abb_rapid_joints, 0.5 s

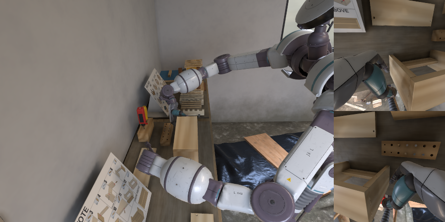R joints 79 46 -82 78 114 -87 56, 612 -188 953, -78 56 -26, 32 0 -95, 38, tips 21 18 153, 21 98 155, 9 54 93. L joints 59 39 -48 78 94 -103 61, 611 181 950, -78 -56 -27, -33 0 94, 39, tips 21 -17 153, 22 -98 155, 9 -55 93. Torso joints 545. Base. Camera 536 945 1704, 14 -86 -49, -99 -11 -9
T_ROB_R: MoveAbsJ [78.6,45.9,-82.0,77.8,113.7,-87.4,56.3], vmax, fine, tool0;
T_ROB_R: g_MoveTo 38.1;
T_ROB_R: Set_thumb [21.5,17.6,153.4];
T_ROB_R: Set_index [21.5,97.9,154.8];
T_ROB_R: Set_middle [8.6,54.4,92.7];
T_ROB_L: MoveAbsJ [59.3,38.8,-48.1,78.3,93.6,-103.4,60.8], vmax, fine, tool0;
T_ROB_L: g_MoveTo 38.7;
T_ROB_L: Set_thumb [21.5,-17.2,153.1];
T_ROB_L: Set_index [21.5,-98.1,154.7];
T_ROB_L: Set_middle [8.7,-54.6,93.0];
Set_torso [545.3];
Set_base [0.0,0.0,0.0];

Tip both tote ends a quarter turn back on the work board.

T_ROB_R: MoveAbsJ [78.5,45.0,-81.8,78.2,113.4,-86.9,57.5], vmax, fine, tool0;
T_ROB_R: g_MoveTo 38.0;
T_ROB_R: Set_thumb [21.6,18.0,153.5];
T_ROB_R: Set_index [21.4,98.0,155.0];
T_ROB_R: Set_middle [8.7,54.4,92.8];
T_ROB_L: MoveAbsJ [58.9,38.2,-48.1,79.4,93.4,-102.8,62.7], vmax, fine, tool0;
T_ROB_L: g_MoveTo 38.9;
T_ROB_L: Set_thumb [21.4,-17.6,153.4];
T_ROB_L: Set_index [21.5,-98.7,154.9];
T_ROB_L: Set_middle [8.6,-54.5,93.0];
